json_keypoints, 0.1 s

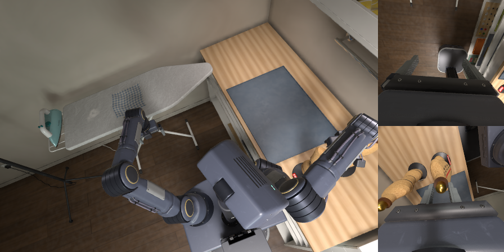R 30 -469 371, 0 0 -100, 30 95 0, 34. L 442 222 301, 0 0 -100, 0 -100 0, 110. Base. Camera -107 17 1260, 48 1 -87, -32 -93 -19
{"right": {"points": [30.2, -469.1, 490.6, 22.1, -494.7, 370.5, 38.4, -442.8, 370.7]}, "left": {"points": [442.7, 221.5, 421.2, 442.4, 156.6, 301.1, 442.4, 286.6, 301.2]}, "base": [0.0, 0.0, 0.000]}

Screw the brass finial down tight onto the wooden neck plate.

{"right": {"points": [31.0, -469.3, 490.3, 35.7, -495.7, 370.2, 25.8, -442.2, 370.3]}, "left": {"points": [442.6, 221.4, 421.2, 442.5, 156.5, 301.1, 442.5, 286.5, 301.2]}, "base": [-0.1, 0.0, 0.000]}
